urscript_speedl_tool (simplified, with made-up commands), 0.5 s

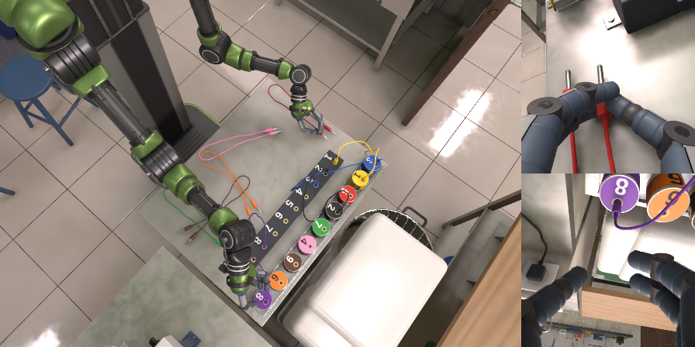R 2 1148 29, 39 85 -36, 44 17 88, 36, tips 0 -27 146, 12 26 147, -12 26 146. L 237 1349 661, 60 58 -54, -79 36 -49, 0, tips 0 6 142, 12 1 143, -12 -15 147. Base. Camera 1369, 1 94 33, 100 -1 0

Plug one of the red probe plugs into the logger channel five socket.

right: speedl(in_tool([0.000, 0.000, -0.001, 0.00, 0.00, 0.00]), a=5)
right: rq_move(182)
right: set_thumb([0.000, 0.000, 0.000])
right: set_index([0.000, 0.000, 0.000])
right: set_middle([0.000, 0.000, 0.000])
left: speedl(in_tool([0.143, -0.001, -0.122, -0.16, 0.00, 1.26]), a=5)
left: rq_move(255)
left: set_thumb([0.000, 0.007, 0.006])
left: set_index([0.000, -0.006, 0.004])
left: set_middle([0.000, -0.004, 0.002])
set_base([0.000, 0.000, 0.000])
